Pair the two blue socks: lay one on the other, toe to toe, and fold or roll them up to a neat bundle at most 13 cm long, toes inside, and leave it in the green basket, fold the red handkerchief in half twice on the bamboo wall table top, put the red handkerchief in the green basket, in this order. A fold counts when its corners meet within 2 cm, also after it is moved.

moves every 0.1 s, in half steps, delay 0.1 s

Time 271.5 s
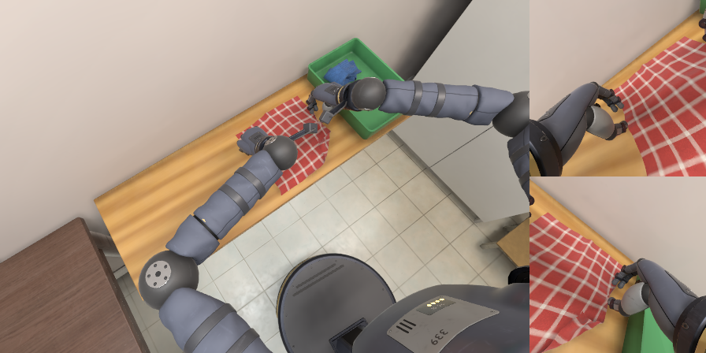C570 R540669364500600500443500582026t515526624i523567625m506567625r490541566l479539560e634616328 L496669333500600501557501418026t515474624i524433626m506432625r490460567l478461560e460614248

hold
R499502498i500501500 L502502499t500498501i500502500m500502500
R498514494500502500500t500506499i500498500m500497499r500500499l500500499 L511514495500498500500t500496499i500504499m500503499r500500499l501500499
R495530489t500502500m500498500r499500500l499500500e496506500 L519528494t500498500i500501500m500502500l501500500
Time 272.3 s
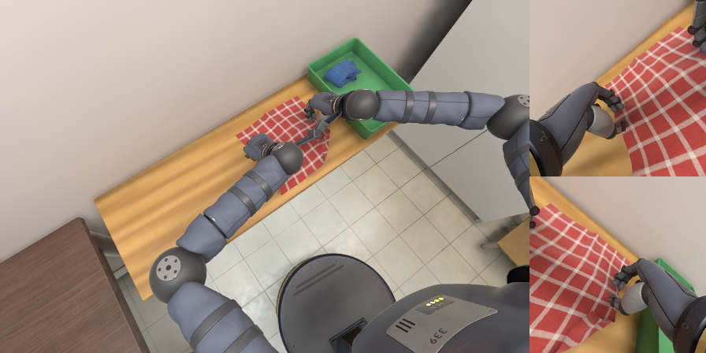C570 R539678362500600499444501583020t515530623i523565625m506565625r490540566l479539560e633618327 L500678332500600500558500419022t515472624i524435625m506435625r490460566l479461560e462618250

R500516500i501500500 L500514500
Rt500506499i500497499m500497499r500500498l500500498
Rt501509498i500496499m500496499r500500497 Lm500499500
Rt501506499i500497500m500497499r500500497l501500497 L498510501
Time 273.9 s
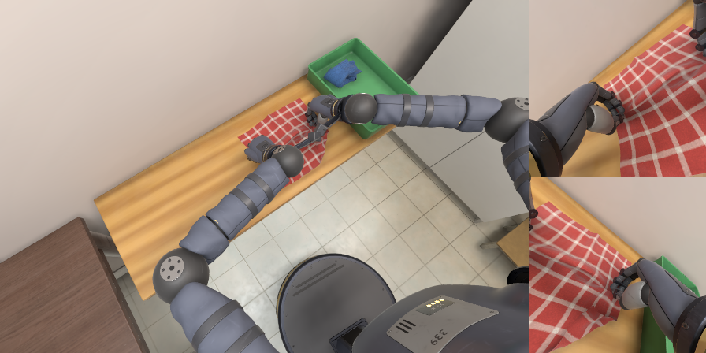C570 R539679362500600500444500583000t516547620i523555624m505552623r490541557l479541551e632620327 L500679332500600500559500419000t517456621i523444624m506446622r490460561l479461556e463620250

Rt499495503i500500501m501503502r500501500 Lt500492497i500506498m500504499r500500497l500500498
Rt499494503i500501501r500500502l500500501 Lt499497499i500504499m500502500l500500498
Rt499497502r500499503l500499502 Lt499496499r500499498l500499498
Ri500500501r500499503l501499503
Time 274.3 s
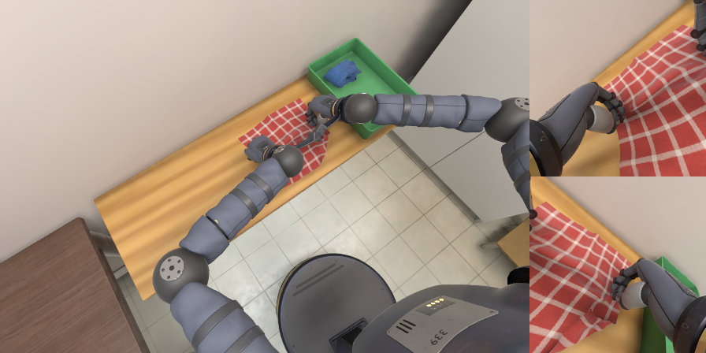C570 R539679362500600500444500583000t515542623i523554624m506554624r490542557l478541552e632620327 L500679332500600500559501419000t517456622i523445624m506447623r491460558l479460553e463620250

Rt500499500 Lt499497499i499503499l500499499
R499502503500500500500m500499500r500500502l501499502 L499502503500500500500t499499499i499502499m500501500r499499499l500499499
hold
Rt500501500l500500501 Lr500499499l500499499
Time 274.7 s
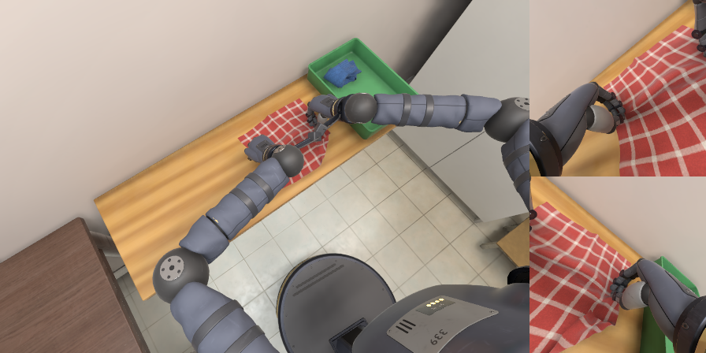C570 R539679362500600500444500583000t515541623i523553625m506554625r490541560l479540555e632620327 L500679332500600501559501419000t517457622i523446624m506447623r490459557l478459551e463620250

Rt500501500r500500501l500500501 L499502498i500502500r500498499
R500500500 L500500500
hold
hold
hold
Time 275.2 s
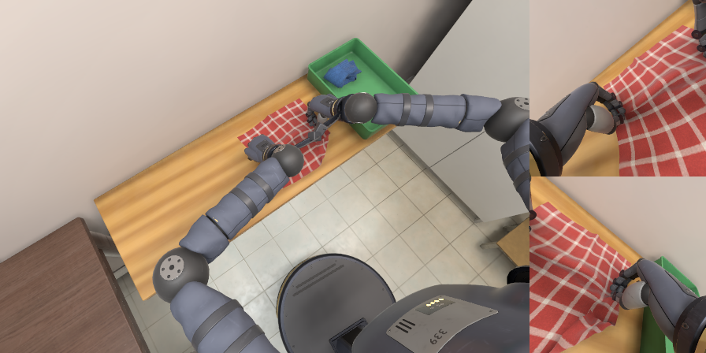C570 R539679362500600500444500583000t515541623i523553625m506554624r490541562l479540556e632620327 L500679332500600500559501419000t517457622i523447625m506447623r490457556l478458551e463620250

hold
Rt500499500m500501500 Lt499499500i500500499m501499500l500500501
Rt500493501i501507501m500506501r500499502l500500502 Lt499506501i500494500m501494501r500501502l500500502
Rt500486501i501513501m500513501r500500502l501499502 Lt498515502i501488501m501487502r500502506l501503505
Rt500485501i501515501m500514501r500500502l501499503 Lt499517502i501486501m500486501r500503507l501503507
Rt500488500i500513500r500500502l500500502 Li500490501m500490501r500501507
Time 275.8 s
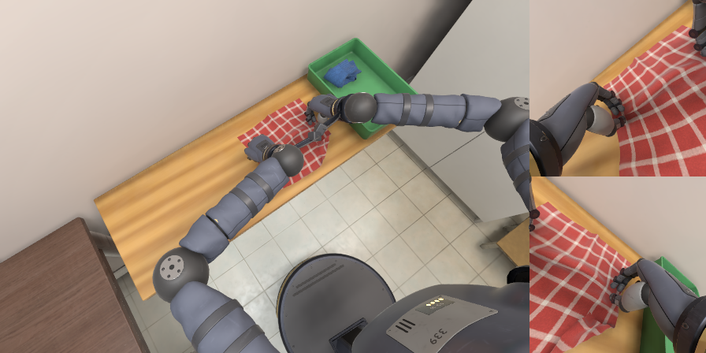C570 R539679362500600500444500583014t515533624i524561625m506563625r490541563l479539558e632620327 L500679332500600500559501419014t515467624i524438625m507438625r490459560l478460554e463620250

Rt500491500i500510499 Lt500507500i500493500m500494500l500500504
Rt500497500m500502500r500499501 Lt500504500i500497500m500498500r500500502
Ri500501500r500499501 Lr500500501
Rt500501500i500497501 Li500501500r500500501
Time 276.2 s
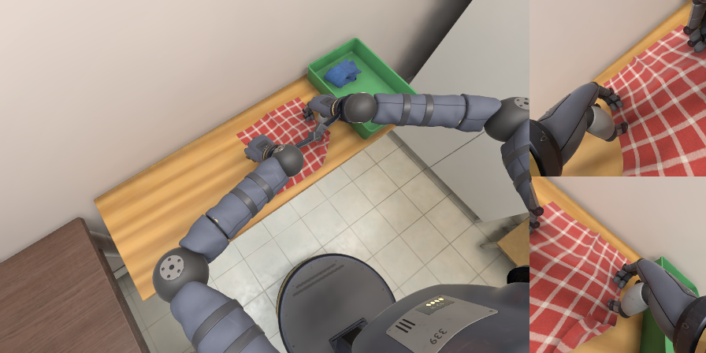C570 R539679362500600500444500583033t515523624i524573625m506569625r490540565l478539559e632620327 L500679332500600500559501419031t515476624i524430625m507430625r490460565l478461560e463620250

Rt500502500i500501501 Li500499500
Rt500506499i500500499m500497499r500500499 Lt500495500i500501500m500502500r500500499l501500499
Rt501511498i500498499m500494499r500500497l501500497 Lt501490498i499503499m500504499r500500497l501500497
Rt501508499m500495499 Lt501487497i499506499m500505498
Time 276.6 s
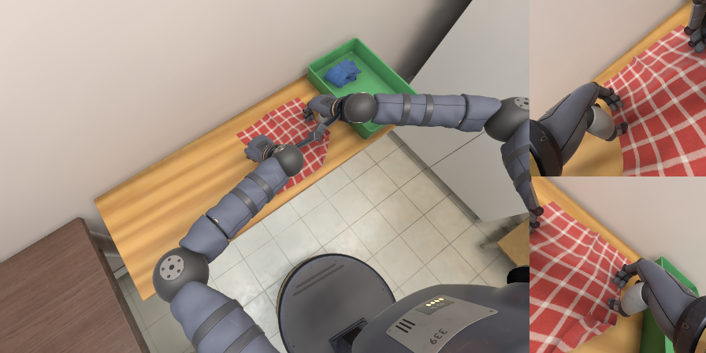C570 R539679362500600500444500583027t515527624i524571625m506568625r490540565l478539559e632620327 L500679332500600500559501419028t515474624i524431625m506432625r490460565l479461559e463620250

R500494500t500503500i500499501m500498500r500500497 L500494500t500492498m500504499r500500497l501500497
R502476499t500499500r500500497l500500498 L499476498t500500501i500501500m500501500r500500497
R502456499499500498500t499492501i500499500m500504501r500501500l500500499 L498456496t499511503i501496501m500496502r500500499l500500499
R501448497t499492501i500499500m500505501r500500502l500500503 L501448497m500495501r500500502l500500503
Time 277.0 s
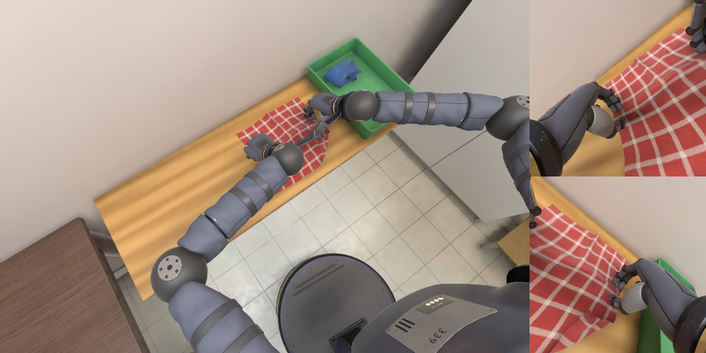C570 R539676362500600500444500583020t516532623i524570626m506564625r490540561l479539556e633619327 L500676332500600500559501419016t516466623i523435624m506435624r490460561l479461556e463619250

R501456497r500499503 L502456499m500496501r500501503
R500478500r500500502 L502478499r500500502l500500503
Rr500500502 Lr500500502
Rl500500501
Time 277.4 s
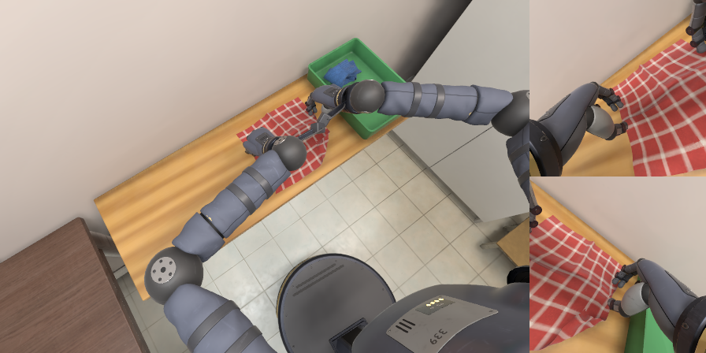C570 R539669362501600500444501583029t515525624i524569625m507569625r490540564l479539559e633615328 L500668332500600500559501419029t515475625i524431625m507431625r490460564l479461559e462615250

R500500500
R499498498
R499498498501500502500 L498498501
hold
R500500500
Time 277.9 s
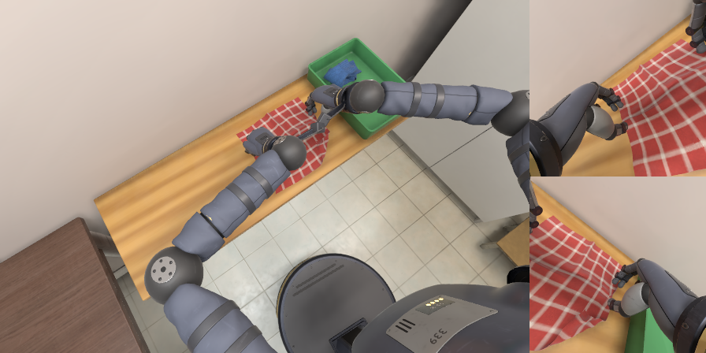C570 R539668362500600500444500583030t515525624i524569625m507569625r490540566l479539560e633615328 L500668332500600500559501419029t515476625i524431625m507431625r490460565l479461559e462615250

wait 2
R497500499 L499500498
R496500495 L498500494 B501500497
R495500493500498500500 L496500491 B502500493
R494500491 L495500489499498498500 B504500489
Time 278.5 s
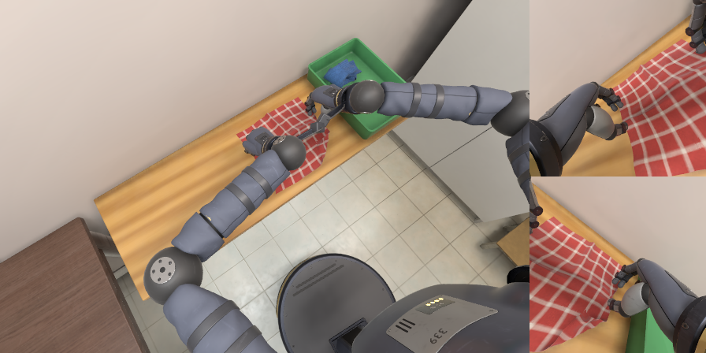C570 R539668362500600500444500583030t515525624i524569625m507569625r490540566l479539560e633615328 L500668332500600500559501419029t515476625i524431625m507431625r490460565l479461559e461615250

R491500489500498500500 L494500485499496498500 B505500486
R485500484500496500500 L490500480500496500500 B506500483
R479500480500494500500 L486500476500496500500 B507500481
R475500480500494500500 L480500472498494501500 B507500480
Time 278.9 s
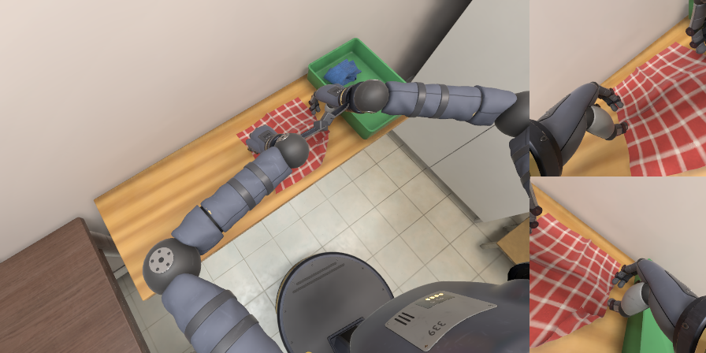C570 R542668362500600500446500584030t515525624i524569625m507569625r490540566l479539560e636616328 L502668334500600500557500418029t515476625i524431625m507431625r490460565l479461559e460616254

R472500479500494500500 L476500469498494501500 B508500479
R469500476500494500500 L474500467500494500500 B508500479
R465500478500492500500 L474500467500492500500 B507500479
R463500478500492500500 L474502467500492500500 B507500481
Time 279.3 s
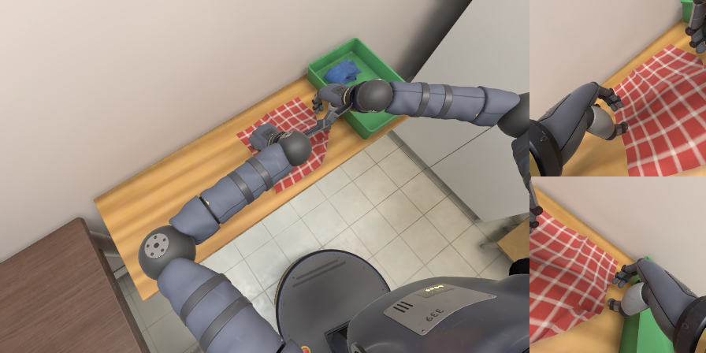C570 R544668363500600500447500585030t515525624i524569625m507569625r490540566l479539560e637617328 L504668335500600500555500417029t515476625i524431625m507431625r490460565l479461559e457616259

R466498479500492500500 L474500467500492500500e479496476 B506500483
R466500481500492500500 L473500472500492500500e480492478 B505500486
R471500486500494500500 L476500477500494500500 B504500488
R474498489500496500500 L479500480500496500500 B503500492
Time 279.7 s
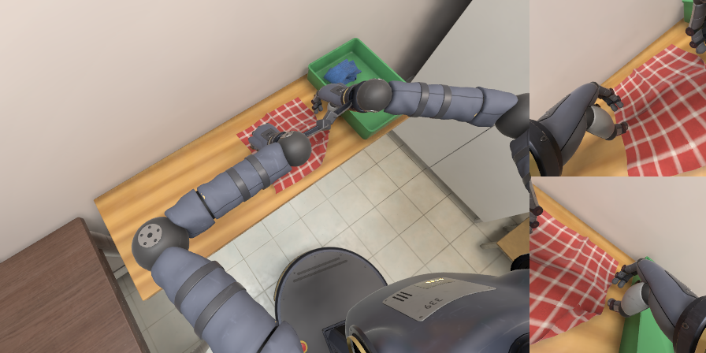C570 R544668363500600500447500585030t515525624i524569625m507569625r490540566l479539560e637618328 L503668334500600500556500417029t515476625i524431625m507431625r490460565l479461559e454615263

R479498491500496500500e484494504 L481500486498496501500 B502500496
R482500492500496500500 L485498489498496501500
R486500497 L488498492500496500500
R490500497500498500500 L493500494
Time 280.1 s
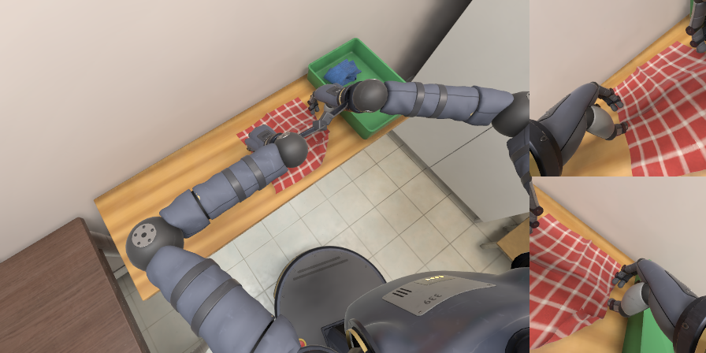C570 R541668363500600500445500584030t515525624i524569625m507569625r490540566l479539560e634617328 L501668333500600500558500418029t515476625i524431625m507431625r490460565l479461559e452615262

R495498498 L497500497
hold
hold
hold
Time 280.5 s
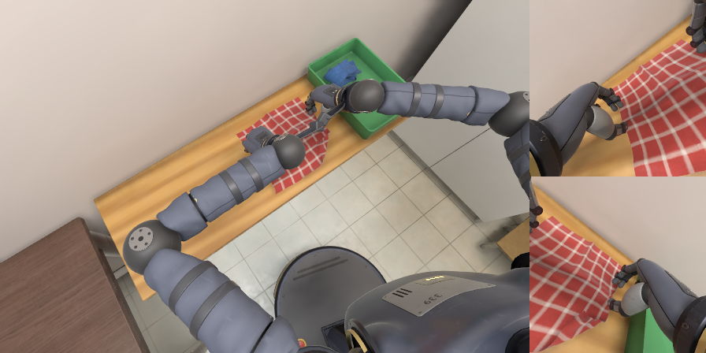C570 R539668362500600500444500583030t515525624i524569625m507569625r490540566l479539560e633617329 L499668332500600500558500419029t515476625i524431625m507431625r490460565l479461559e451615261

R504498490500512500500t500493500i500507500m500507500 L496498510500512500500t500507500i500492500m500493500
R511496478500524500500 L489496522500526500500
R510496472500530500500 L485496526500532500500
R512496471500532500500i500502500 L485496528500536500500
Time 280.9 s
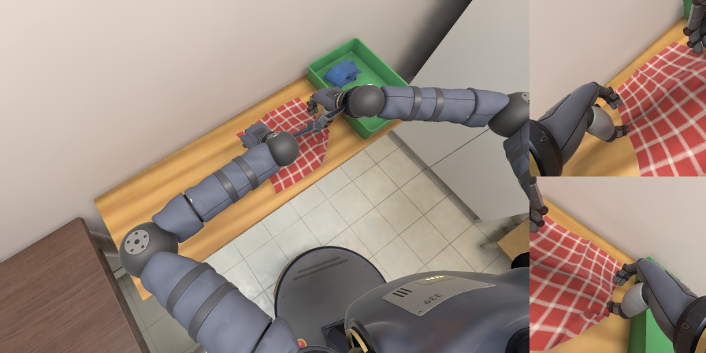C570 R541668359500600500455500589041t515519624i524575626m507575625r490540566l479539560e633618328 L498668336500600500548500412042t515481625i524424625m507425625r490460565l479461559e450614260

R511496469500532500500 L488496529502536499500
R509498470500532500500 L490496528502536499500
R508498471500534500500 L492498529500536500500
R505498470499534498500e472504501 L495498530500536500500e498486501
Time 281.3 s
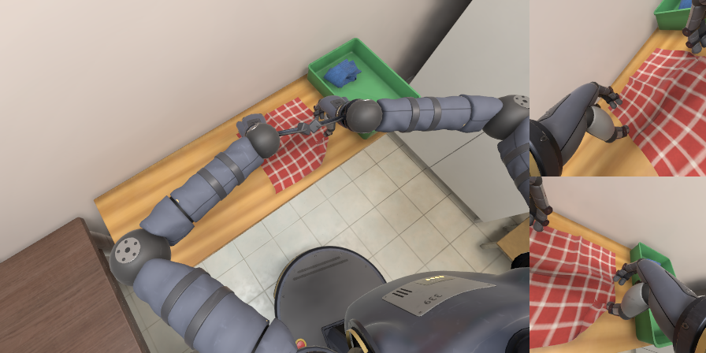C570 R543667353499600500478500598043t514518624i524576626m507576625r490540566l479539560e631620328 L495667342500600500522500402044t515482625i524423625m507424625r490460565l479461559e447613257

R502500469499534498500e466504501 L497498529500536500500
R501500470500536500500e465508499 L499500529500534500500
R499500470500536500500 L501500530502534499500
R497500471499536498500 L501498530502536499500
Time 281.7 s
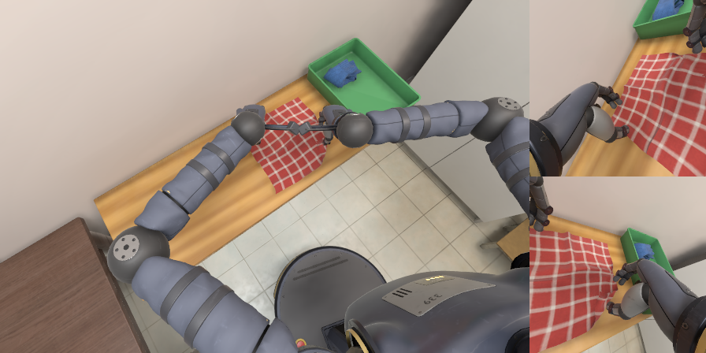C570 R543667346499600500505500600043t514518624i524576626m507576625r490540566l479539560e624621328 L495667348500600499495499400044t515482625i524423625m507424625r490460565l479461559e448611258

R496502469499536498500e458502498 L505500528500536500500
R492500471500534500500e457488500 L508500529500536500500
R491498471500534500500e454486499 L509500529500536500500
R489500472499536498500e452482498 L511500528500536500500
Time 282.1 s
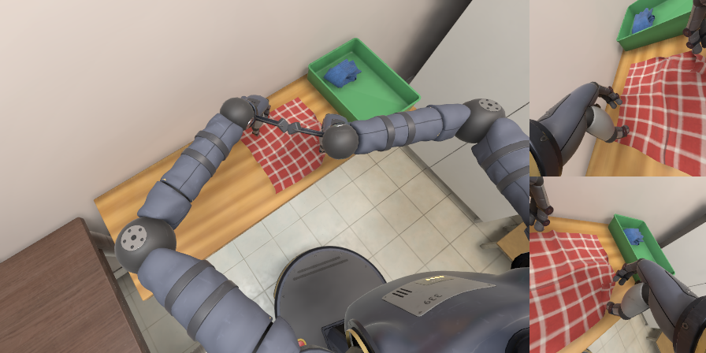C570 R542667339499600500532500595044t515518624i524576626m507576625r490540566l479539560e615622328 L496667355500600500468500405044t515482625i524423625m507424625r490460565l479461559e450610262

R487502473499536498500e451464501 L513500527500536500500
R485502474500536500500e449450501 L512502525502536499500
R483502474500536500500e452456498 L514504524503536501500
R481504475500536500500e451470492 L518506523501536502500
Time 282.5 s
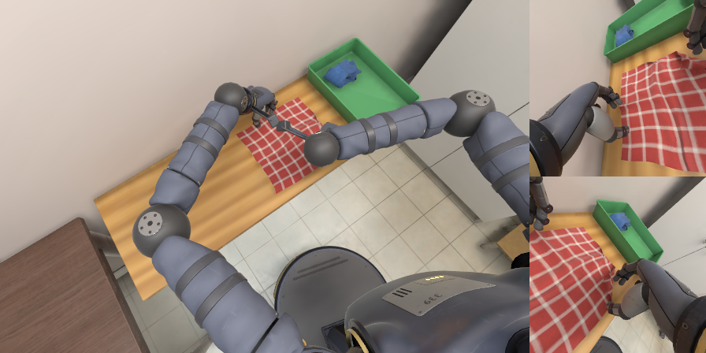C570 R539667334500600501557500582044t515518624i524576626m507576625r490540566l479539560e604615328 L499668361500600500444500417044t515482625i524423625m507424625r490460565l479461559e455612268

R480506478500534500500e450474488 L521506524500536500500
R481508480498534501500e454480487 L520508522500536500500
R482508482498532501500e460488486 L518508518500532500500
R483506485500526500500e464492486 L515504516500526500500
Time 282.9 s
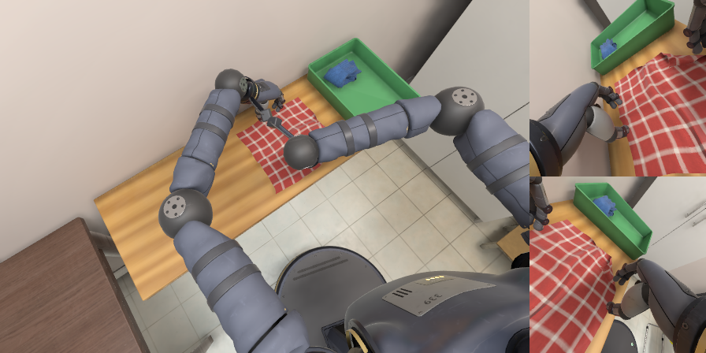C570 R535669329500600500577500564044t515518624i524576626m507576625r490540566l479539560e594609325 L503669366500600500423500436044t515482625i524423625m507424625r490460565l479461559e464615275

R490502491500514500500e482496492 L508502510501514502500
L503500503
hold
hold
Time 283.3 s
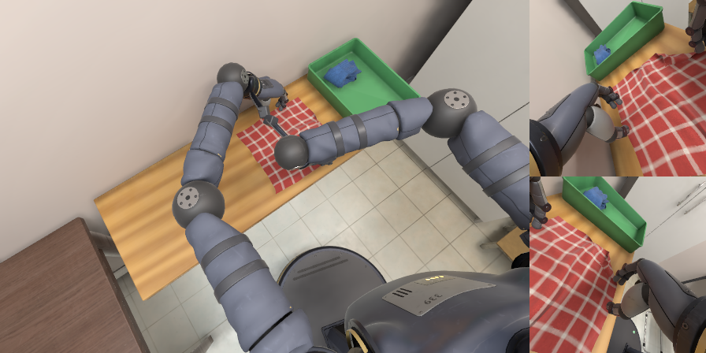C570 R533670327500600500582500557044t515518624i524576626m507576625r490540566l479539560e589608323 L505669368500600500418500443044t515482625i524423625m507424625r490460565l479461559e470615279

R498524496 L500524500
R496546495 L502548499
R497550497e494536491 L502552499
R499542498e501540493 L500540500
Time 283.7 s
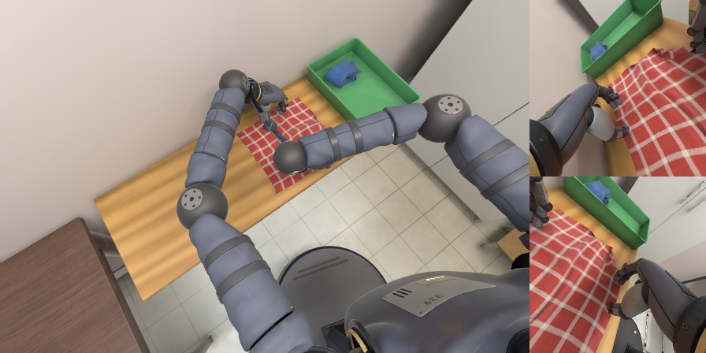C570 R533676327500600500582500557044t515518624i524576626m507576625r490540566l479539560e588611323 L505676368500600500418499443044t515482625i524423625m507424625r490460565l479461559e471618279

R501524497e502530495 L500524500
hold
Lt501500500
Rm500501500
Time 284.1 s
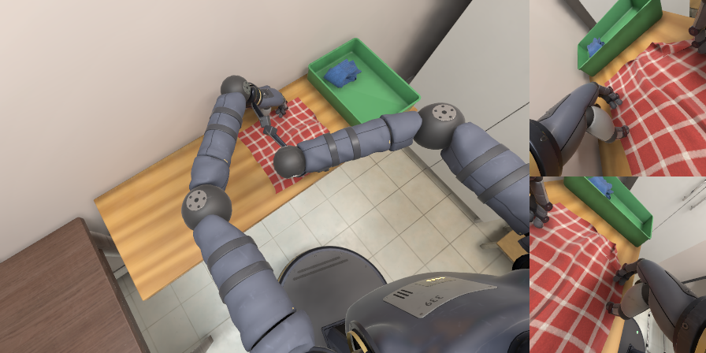C570 R533679326500600501582500557043t515518624i524576625m507576625r490540566l479539560e588616322 L505679368500600500418500442044t514483625i524424625m506424625r490460565l479461559e472621280

Rt500504500i500496500m500496500 Lt501494500i500503501m500503501
Rt500512500i500488500m500489500 Lt501487500i500511501m500511501
Ri500488500m500489500 Li500512500m500512500
Rt500511500i500487500m500488500 Lt500488500i500514500m500513500
Rt500509500i500494500m500495500 Lt500494499i499505499m500504499
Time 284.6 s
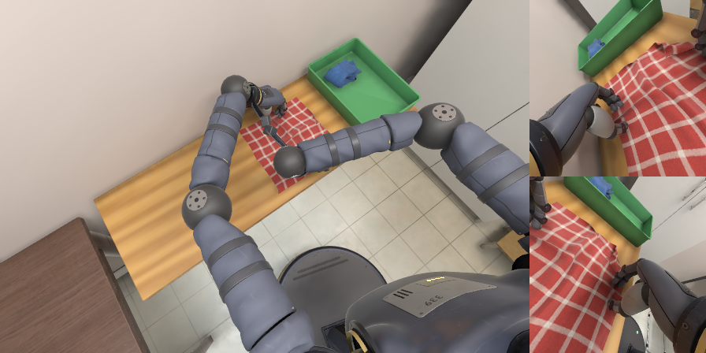C570 R533679326500600501582500557027t515526624i524568626m507567625r490540566l479539560e588616322 L506679368500600501418500443025t515473625i524432626m507433626r490460565l479461559e472621280

Rt500503500i500494500m500495500 Lt502480493i498511496m499509496r500499498l500500498
Rt500504500m500497500 Lt504468486i497517494m499515493r500500497
R501510502t501506498i499496499m500497499 Lt503471486i498516494m499515493l501500497
Rt502519493i498490496m499492496r500501498l500500498 Lt502479490i499512496m499510496r500500497
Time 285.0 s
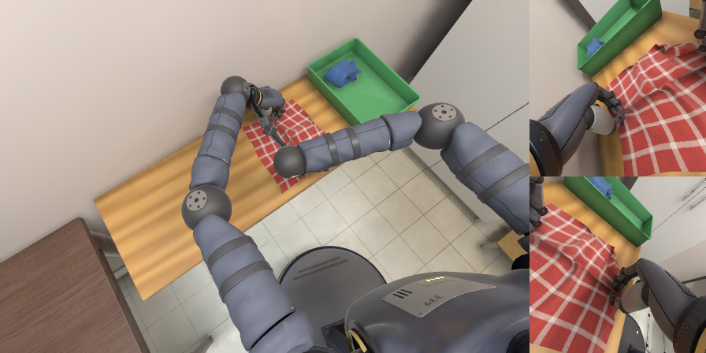C570 R533679326500600501582500557013t514532624i524560626m507560625r490540566l479539560e588616322 L505680368500600500418500443000t516457621i522444623m506445622r490460564l479461558e472621280

Rt503527489i498486495m499488494r500500497l501500497 Lr500500497l501499498
Rt502519492i499490496m499491496 Lt502482492i498511496m500508497r500500497l500500498
Rt502516493i499492497r500500497l501501497 Lt502486494i498509497m501507497r500500497l500500498
Rt502514495i498493498m500494498r500500497 Lt501490496i499507498m501505498l500500498
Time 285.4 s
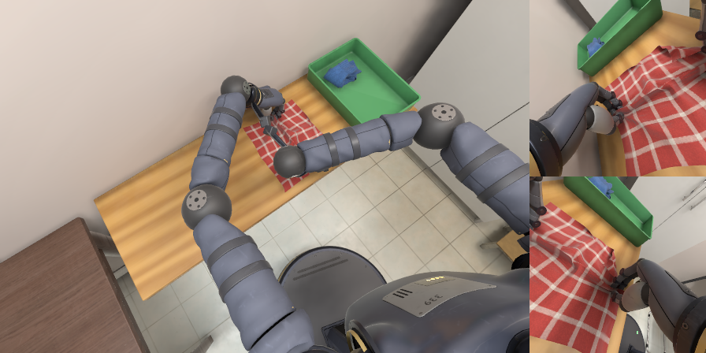C570 R533679326500600501582500557000t515541622i524555624m506555623r491540563l479539557e588616322 L505679368500600500418500442000t516456621i523444624m505446623r491460560l479460555e472621280

Rt501510496i498495498m500495498l500500498 Lt500494499i499506499m500503500r499499498l500499498
Rt501508498i499496499m500496499r500500497l500500498 Lt500498500i499504499m500501500l500499498
Rt501504499i500497500m500498500l500500498 Lt499499500i500503499r500499498
Rr499501497l500501498 Lm500501500r500499499l500499499
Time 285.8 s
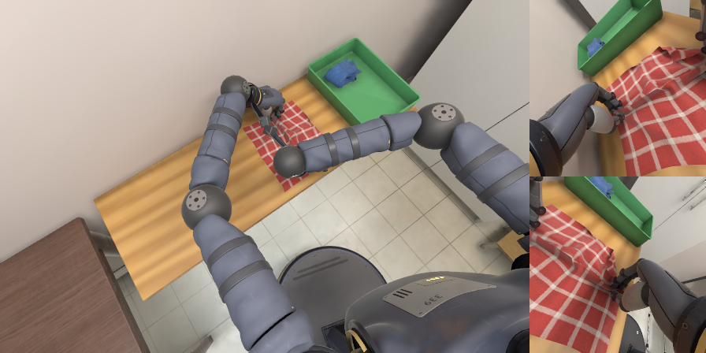C570 R533679327500600501582500557000t515541622i523554624m506555624r491540560l479540554e588616322 L505679368500600500418500442000t516457622i523445625m506446624r490460558l479459552e472621280

Rt501505498m500497499l500501498 Lr500499499l500499499
Rt500503499m500498499 Lt499500500i499502500m500501500r499498500
Rt501506498i499498499m500497499r500502500 Lt500498500l500500501
Rt502514495i498494497m499494497 Lt501489496i499506498m500505497r500500502
Rt503523490i497489496m499490495 Lt502480491i498510496m499509495r500500501
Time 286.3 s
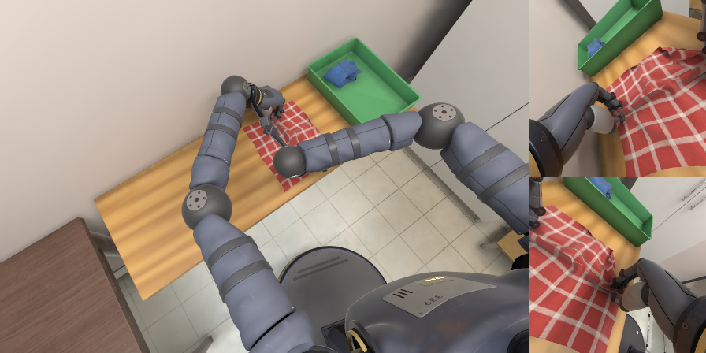C570 R533679327500600501582500557000t515539623i523553624m507555624r490542557l478541552e588616322 L505679368500600500418500443000t516459623i523446625m506446624r490457557l478458552e472621280

Rt503523490m499489495r500501499 Lt502478489i498512495m499510494l501500500
Ri498488495 Lm499510495r500499499l501500499
Rt503524489l500501499 Lt503479490r500499498
Ri498488495m499489494 Lt503479490l500500499
hold
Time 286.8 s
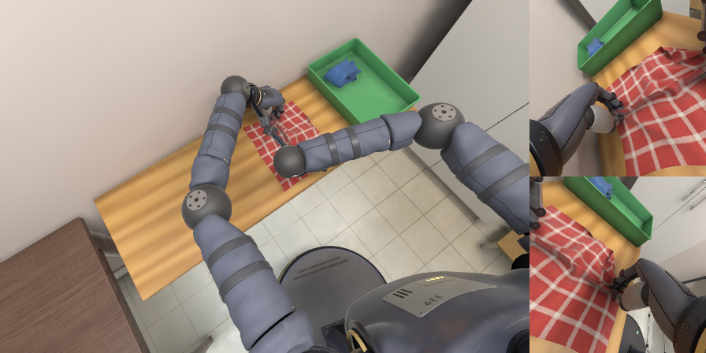C570 R533679327500600501582500557000t515541623i523552624m506553624r490543556l478541551e588616322 L505679368500600500418500442000t515457622i524447624m506447624r490457557l479458552e472621280

Lt503478490
R500504500 L499504498
R501486502t504523489 L497486497500500500500
R503462503498498501500e504468509 L496462495500498500500m499511495
R505440502500496500500e503448512 L496438495i496512495
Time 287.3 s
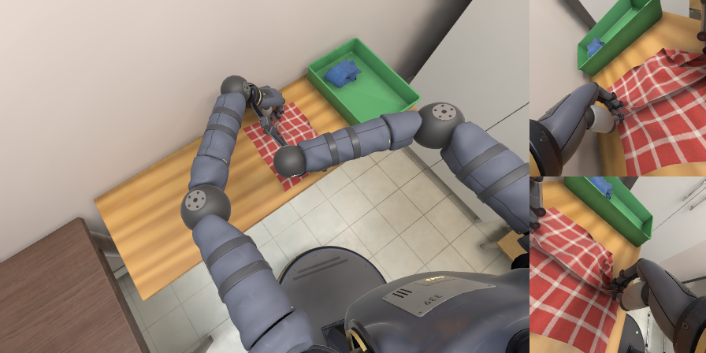C570 R533678327500600500582500557000t514542622i523552624m506553624r490543556l478542551e589616322 L505679367500600500418500442000t515456622i525446624m506447624r490457556l478458551e471620279

R504430500e505436511 L498430494500498500500
R504424500500498500500e501428508 L500422496m499511494
R504418500e504420505 L501418497500498500500e484452498
R506418504499492498500e507416501 L496418495500492500500
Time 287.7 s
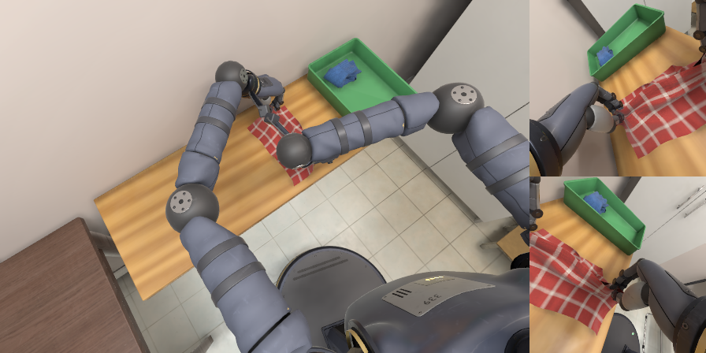C570 R534664327500600500581500559000t514542622i523552625m506553624r490543556l478542551e590602324 L504664367500600500419500441000t515457622i524446625m505447624r490457556l478458551e467614278

R510426509499486498500e514410498 L493426492500486500500
R513444516500478500500e525418498 L488444487499478498500
R517460526500470500500e535434501 L480462487499470498500
R517470532499464498500e539444501 L478472487500466500500
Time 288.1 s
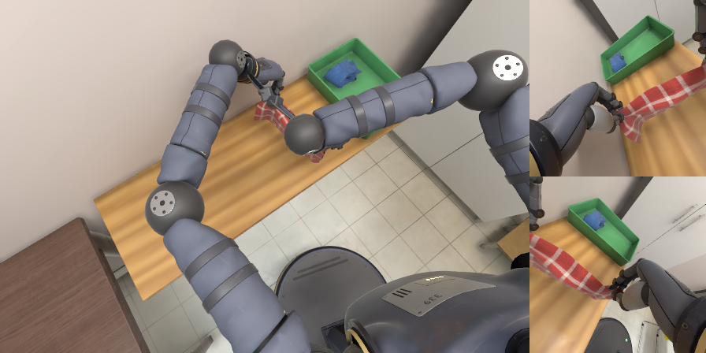C570 R536648329500600501574500567000t514542622i523552625m506553624r490543556l478542551e593584324 L503648365500600500426500433000t515457622i523446625m505447624r490457556l478458551e461604275

R518476534500464500500i497489495e545458503 L478476487500464500500
R514482535500464500500e543476506 L479482485500464500500
R511488537502464499500e541482505 L481488486502464499500
R506494541504464498500i498488495e537492506 L482494488502464499500
